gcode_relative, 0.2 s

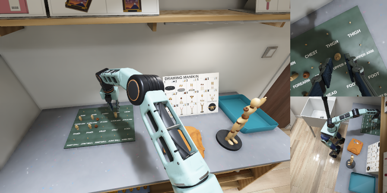R 622 378 883, 17 0 -99, -2 -100 0, 32. Base. Head 3 39. Camera 6 140 1492, 78 4 -63, 5 -100 0

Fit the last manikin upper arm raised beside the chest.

G91 G1 X1.3 Y4.3 Z-4.7 A-0.1 B0.0 C0.3 S31.8
